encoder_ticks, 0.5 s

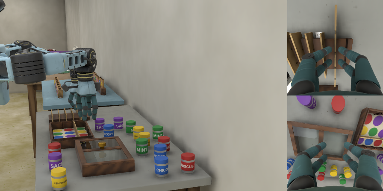R joints 113 77 -108 126 96 -90 -42, 381 -290 161, 0 0 -100, 0 100 0, 41, tips 19 -29 131, 19 29 131, -19 29 131, -19 -29 131. L joints 100 58 -115 95 -86 73 26, 491 311 59, 0 -1 -100, 99 -15 0, 14, tips 19 15 131, 19 -15 131, -19 -15 131, -19 15 131. Torso joints 682. Base. Camera 25 -1636 502, 39 90 -19, 91 -40 -1
3332,2925,816,3479,3144,1022,1569,41,19,-29,131,19,29,131,-19,29,131,-19,-29,131,3186,2711,737,3127,1074,2877,2347,14,19,15,131,19,-15,131,-19,-15,131,-19,15,131,682,0,0,2048

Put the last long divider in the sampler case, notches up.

3333,2925,816,3479,3144,1022,1569,42,19,-29,131,19,29,131,-19,29,131,-19,-29,131,3183,2703,710,3122,1067,2846,2355,14,19,15,130,19,-15,131,-19,-15,131,-19,15,131,682,0,0,2048
